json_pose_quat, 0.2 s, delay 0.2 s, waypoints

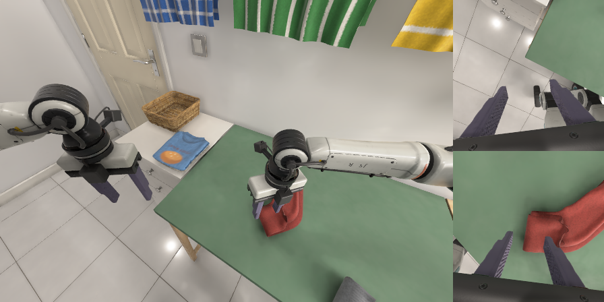R 378 -119 862, 0 0 -100, 28 -96 0, 56. L 380 253 948, 0 0 -100, 7 -100 0, 76. Base. Head 0 45. Camera 152 1 1342, 71 0 -71, 0 -100 0
{"right": {"position": [0.378, -0.119, 0.862], "rotation": [0.001, -0.990, -0.142, -0.001], "gripper": 0.056}, "left": {"position": [0.380, 0.253, 0.948], "rotation": [0.002, 0.999, 0.035, 0.002], "gripper": 0.076}, "base": [0.000, 0.000, 0.000], "head": [-0.001, 0.783]}

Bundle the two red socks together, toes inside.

{"right": {"position": [0.377, -0.122, 0.852], "rotation": [0.003, -0.990, -0.142, 0.000]}, "left": {"position": [0.379, 0.252, 0.948]}, "head": [-0.003, 0.781]}
